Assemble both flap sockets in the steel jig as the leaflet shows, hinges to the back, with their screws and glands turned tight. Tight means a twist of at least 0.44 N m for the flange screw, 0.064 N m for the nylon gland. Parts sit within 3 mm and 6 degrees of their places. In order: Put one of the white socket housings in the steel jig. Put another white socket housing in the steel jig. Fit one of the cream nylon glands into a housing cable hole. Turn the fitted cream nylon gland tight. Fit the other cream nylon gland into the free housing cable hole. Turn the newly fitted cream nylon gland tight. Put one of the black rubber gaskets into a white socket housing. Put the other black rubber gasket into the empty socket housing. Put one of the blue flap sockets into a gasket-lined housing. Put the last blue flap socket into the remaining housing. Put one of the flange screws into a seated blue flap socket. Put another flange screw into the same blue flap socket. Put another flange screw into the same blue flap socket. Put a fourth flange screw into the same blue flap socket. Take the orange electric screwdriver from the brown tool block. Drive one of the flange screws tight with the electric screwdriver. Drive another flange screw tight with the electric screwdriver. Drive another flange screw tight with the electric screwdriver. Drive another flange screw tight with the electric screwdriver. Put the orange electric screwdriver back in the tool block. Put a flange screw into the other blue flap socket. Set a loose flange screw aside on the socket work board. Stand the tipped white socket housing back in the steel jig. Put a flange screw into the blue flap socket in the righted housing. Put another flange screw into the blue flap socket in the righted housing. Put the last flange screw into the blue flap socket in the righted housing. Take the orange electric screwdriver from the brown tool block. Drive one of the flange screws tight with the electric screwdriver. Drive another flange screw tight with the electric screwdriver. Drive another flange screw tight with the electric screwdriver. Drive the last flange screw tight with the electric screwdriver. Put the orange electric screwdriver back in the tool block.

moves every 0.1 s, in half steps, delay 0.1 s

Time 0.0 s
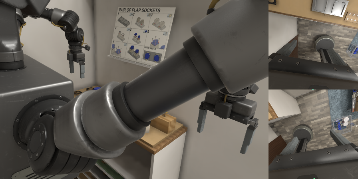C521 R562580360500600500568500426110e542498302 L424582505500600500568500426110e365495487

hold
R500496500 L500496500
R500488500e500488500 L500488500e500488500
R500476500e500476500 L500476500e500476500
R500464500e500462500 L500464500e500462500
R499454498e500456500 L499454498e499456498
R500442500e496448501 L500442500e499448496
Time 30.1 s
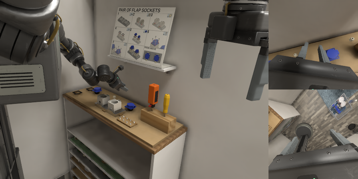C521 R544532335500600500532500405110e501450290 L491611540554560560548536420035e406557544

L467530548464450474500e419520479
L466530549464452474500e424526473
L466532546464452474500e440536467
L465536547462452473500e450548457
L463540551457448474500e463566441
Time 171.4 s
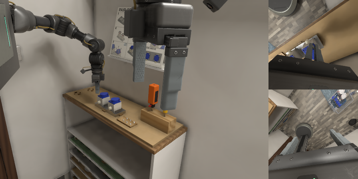C521 R507532323500600500532500405110e465450278 L447619532500600500499500600008e394519540

hold
hold
hold
L501502502e504492499
L503502500e504494499
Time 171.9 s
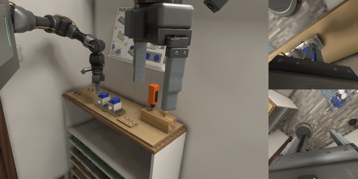C521 R507532323500600500532500405110e465450278 L447619532500600500499500600008e395519539

L503504500
L502504499
L500506500
L500506500
L500506500
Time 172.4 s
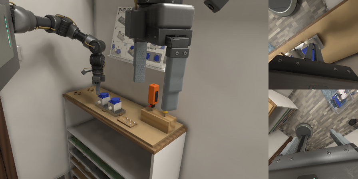C521 R508532323500600500532500405110e465450278 L447620532500600500499500600008e396519539

L500506500
hold
L499504498
hold
hold
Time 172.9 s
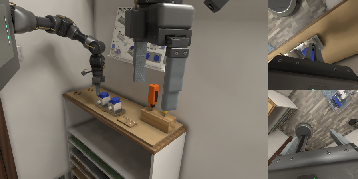C521 R508532323500600500532500405110e465450278 L447621532500600500499500600008e396519539

L500500500
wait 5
L498500501500500500510
L498500501499500498506
hold
hold
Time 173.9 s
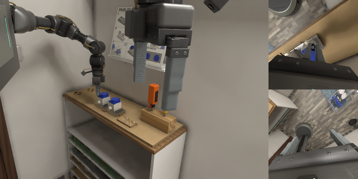C521 R508532323500600500532500405110e465450278 L447621532500600500499500600017e396519539

L499496498
L499488498
L505480489500494500500
L517474458502476499500
L532480424502462499500
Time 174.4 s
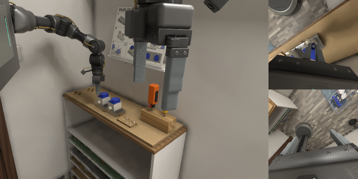C521 R507532323500600500532500405110e465450278 L448618530501600500493500600014e396518539

L548498395500456500500
L561522386500460503503
L577536384498464504500
L586540393498466504500e615536433
L594542401498464504500
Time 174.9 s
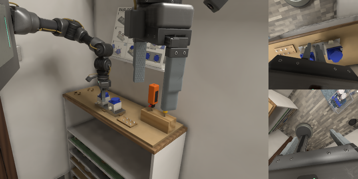C521 R508532323500600500532500405110e465450278 L461621506499600500464500593017e411523532

L600540412500464503500
L608542421500460500500
L607542436502458499500
L584546455502462496500
L554542476504470495500
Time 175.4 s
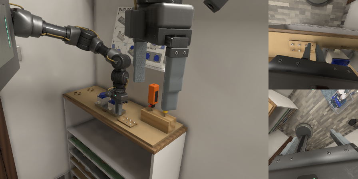C521 R508532323500600500532500405110e465450278 L485632486498600499436499577017e436533511

L523528494502482496500
L508510501
hold
hold
L500506500
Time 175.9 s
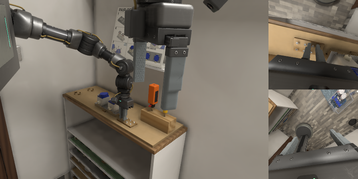C521 R507532323500600500532500405110e465450278 L490636484499600500428500569017e441538503

L501512502
L501514502
L500510503
hold
L498502501502500499483
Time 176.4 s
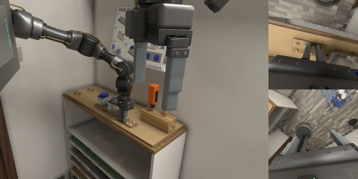C521 R508532323500600500532500405110e465450278 L490639485500600500428500570017e441539502

hold
hold
hold
L500498500
L500486500
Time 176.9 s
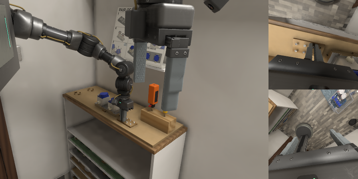C521 R508532323500600500532500405110e465450278 L490639485500600501428500570008e441539502

L498470501497496500500
L498438504497482500500
L494414509500462500500
L488410521501444502500e481450538
L479424537501432502500e476448542
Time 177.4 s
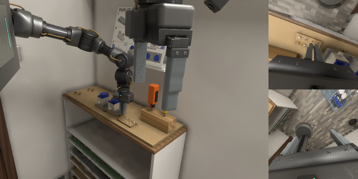C521 R508532323500600500532500405110e465450278 L489624486501600500415500552008e438531509

L471448552498428501500e469458546
L465466564498426501500e463460548
L457472574498426501500
L454470584500426500500e447470553
L449468590500426500500e442470553
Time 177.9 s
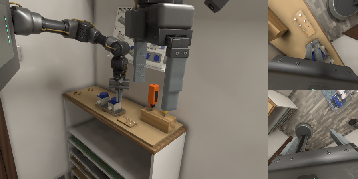C521 R508532323500600500532500405110e465450278 L481614502500600500400500494008e428523521

L449466590500426500500e435474551
L449468587500426500500e441470544
L453472582500426500500e448464537
L460476575500428500500e459460529
L464484567500426500500
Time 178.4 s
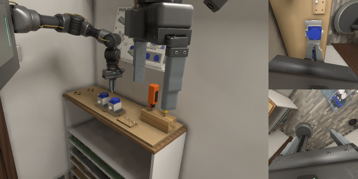C521 R507532323500600500532500405110e465450278 L471608521501600500419500442008e416516530

L471514552500426500500
L479548539500428500500
L485568523501444502500
L495564511500460500500
L500540503500480500500
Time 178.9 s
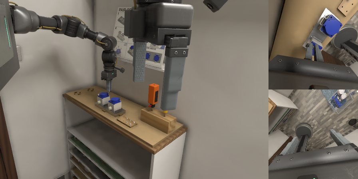C521 R507532323500600500532500405110e465450278 L465615531500600500461500408008e410519533

L500516500
hold
hold
hold
hold
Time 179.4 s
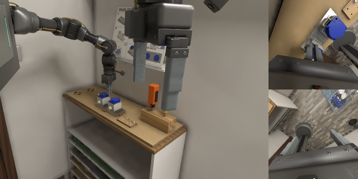C521 R507532323500600500532500405110e465450278 L465619532500600500467500406008e411522533

L498502501
L497502502
L497504502
L498506501
L499506498
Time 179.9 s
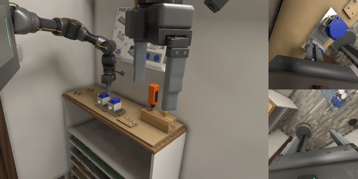C521 R508532323500600500532500405110e465450278 L465619532500600500467500406008e410522533

L500506500
L500506500
L500506500
hold
L500502500
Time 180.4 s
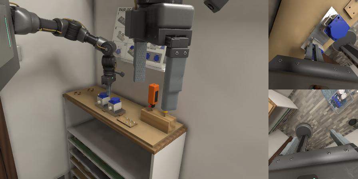C521 R508532323500600500532500405110e465450278 L465621532500600500467500406008e411523533

hold
hold
L500500500
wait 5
L500500500500500500510
L500500500500500500506
hold
hold
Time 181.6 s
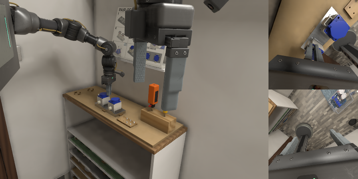C521 R508532323500600500532500405110e465450278 L465621532500600500467500406014e411523533

L500494500
L500486500
L510474486504508495500
L527464462512520489500
L546470433515528490500
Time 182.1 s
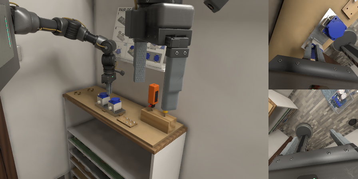C521 R508532323500600500532500405110e465450278 L466618531502600502464502407014e410522533

L560490408513530494500
L567514394506528501503
L569526387499524506500e594518436
L572530390494522509500e596518425
L574532396493524510500e594520414
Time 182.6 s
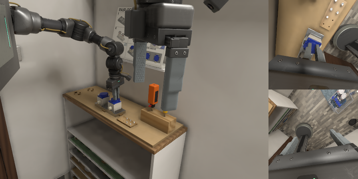C521 R508532323500600500532500405110e465450278 L480618507505600506444508418017e423523525

L576542410493524507500e592530405
L574560428493522505500
L558572454494516502500
L535570477
L514554495
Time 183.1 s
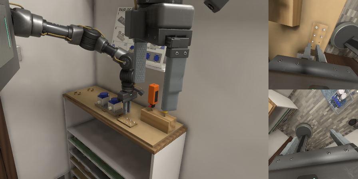C521 R508532323500600500532500405110e465450278 L496631489500600500431500428017e443531503

L501530502
hold
hold
L500498500500500500500
hold
